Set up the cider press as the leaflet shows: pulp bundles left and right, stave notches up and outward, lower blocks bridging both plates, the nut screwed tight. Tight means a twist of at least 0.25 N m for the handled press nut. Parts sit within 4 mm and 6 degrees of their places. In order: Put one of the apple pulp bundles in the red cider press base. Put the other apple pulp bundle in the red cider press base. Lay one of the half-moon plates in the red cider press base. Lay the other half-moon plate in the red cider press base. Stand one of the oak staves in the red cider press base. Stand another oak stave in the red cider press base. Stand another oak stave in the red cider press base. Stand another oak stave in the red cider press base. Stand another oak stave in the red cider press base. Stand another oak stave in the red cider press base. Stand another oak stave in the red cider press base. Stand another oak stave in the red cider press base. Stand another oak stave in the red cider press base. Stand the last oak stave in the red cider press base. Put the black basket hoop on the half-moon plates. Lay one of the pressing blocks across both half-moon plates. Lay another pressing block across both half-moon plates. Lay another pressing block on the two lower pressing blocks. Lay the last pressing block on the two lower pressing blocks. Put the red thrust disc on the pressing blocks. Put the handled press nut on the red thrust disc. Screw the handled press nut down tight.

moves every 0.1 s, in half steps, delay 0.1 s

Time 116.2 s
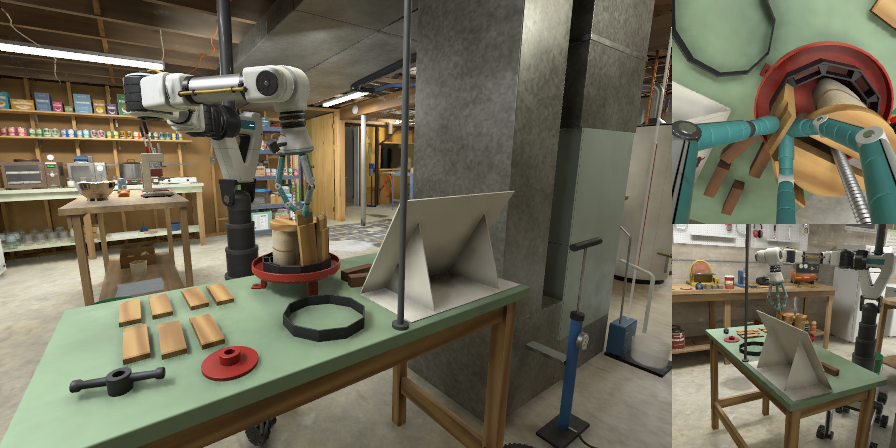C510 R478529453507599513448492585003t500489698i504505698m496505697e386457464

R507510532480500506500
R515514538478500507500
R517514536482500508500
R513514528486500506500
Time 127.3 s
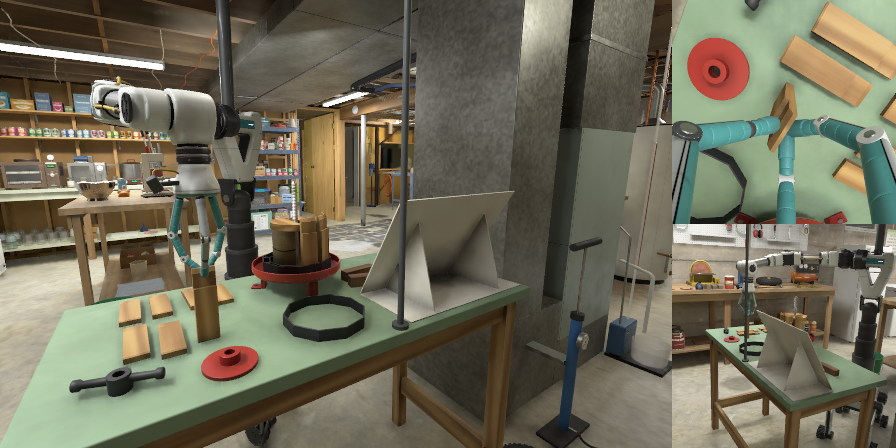C510 R434549405500600499449501586003t500490698i504505698m496505698e367461464

R500454504i479485489m520486489
R498460504
R498472504
hold
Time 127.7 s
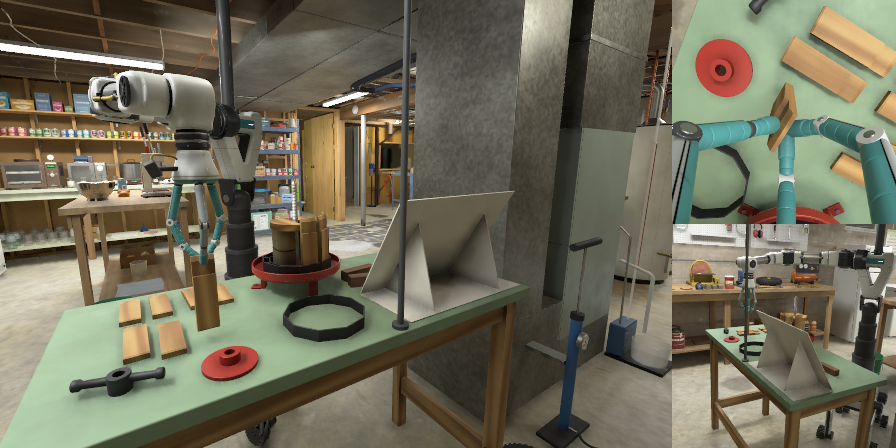C510 R434543404500600499449501586003t500490698i504505698m496505697e366459464

hold
hold
R512488518502506498500
R525480535502516496500
R548464565504530494500
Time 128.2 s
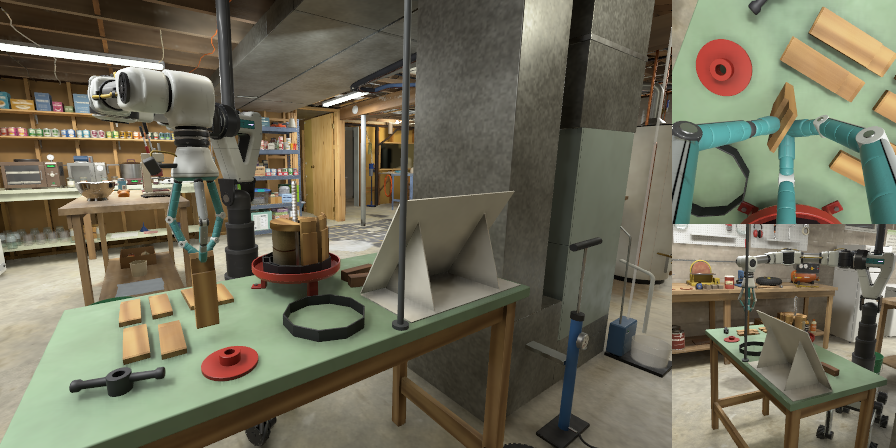C510 R435542405500600499449501586003t500490698i504505698m496505697e366459464

R566450588506542492500
R580440608510552490500e504482498
R585436618512556490500e510480498
R587434622512556492500e518482498
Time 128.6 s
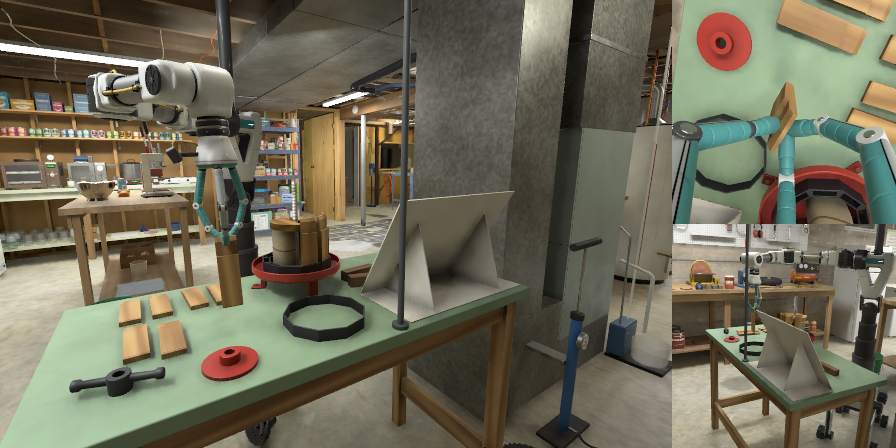C510 R445536417504600502468500595003t500490698i504505698m496505697e365457464

R587436622514554492500
R577448614512546494500
R562462605510536494500
R540482593506522496500
